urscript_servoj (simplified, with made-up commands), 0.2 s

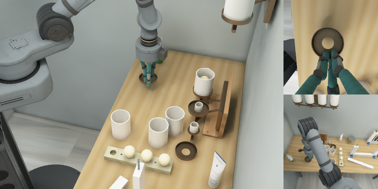R joints -14 17 46 120 -4 15 73, 532 19 67, 0 0 -100, 99 17 0, 9. Torso joints 801. Camera 120 -940 1010, 26 67 -70, 93 -37 0
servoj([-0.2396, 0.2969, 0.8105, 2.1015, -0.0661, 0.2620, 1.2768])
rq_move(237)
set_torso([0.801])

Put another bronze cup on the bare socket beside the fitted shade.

servoj([-0.2138, 0.2980, 0.7724, 1.9456, -0.0863, 0.4686, 1.3687])
rq_move(242)
